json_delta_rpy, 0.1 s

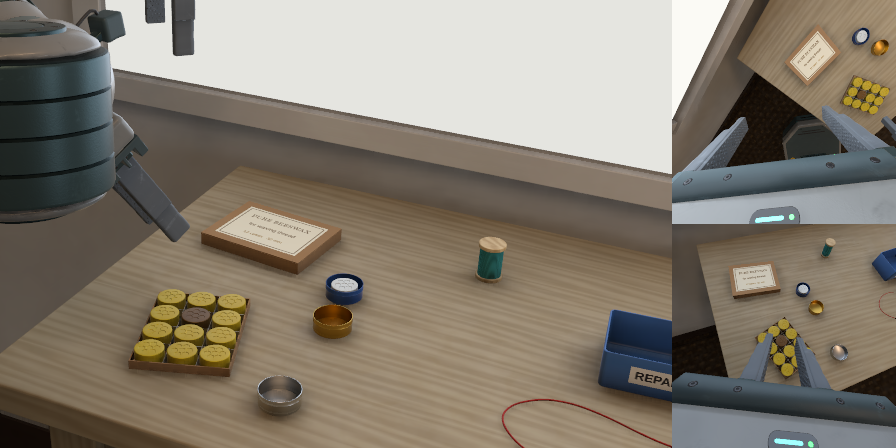R 593 -106 150, 54 18 -82, 31 -95 0, 38. L 676 178 262, 0 0 -100, 0 -100 0, 128. Camera 380 -1031 631, 36 81 -46, 92 -38 4

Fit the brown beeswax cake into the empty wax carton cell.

{"done": true}
